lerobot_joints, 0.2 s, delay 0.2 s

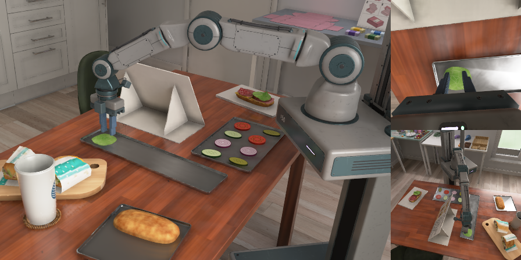R joints 24 78 -2 43 3 58 109, 693 -292 33, 0 1 -100, -71 70 0, 29. Torso joints 557. Base. Camera 700 1059 717, -20 -87 -45, -98 20 5
{"j1.pos": 24.4, "j2.pos": 78.3, "j3.pos": -1.7, "j4.pos": 43.4, "j5.pos": 2.6, "j6.pos": 58.3, "j7.pos": 108.6, "grip.pos": 27, "t1.pos": 557.5, "forward.pos": 0.0, "left.pos": 0.0, "turn_left.pos": 0.0}

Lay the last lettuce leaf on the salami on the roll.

{"j1.pos": 24.4, "j2.pos": 79.1, "j3.pos": -1.7, "j4.pos": 43.5, "j5.pos": 2.6, "j6.pos": 57.4, "j7.pos": 108.5, "grip.pos": 27, "t1.pos": 557.4, "forward.pos": -0.1, "left.pos": -0.1, "turn_left.pos": 0.0}
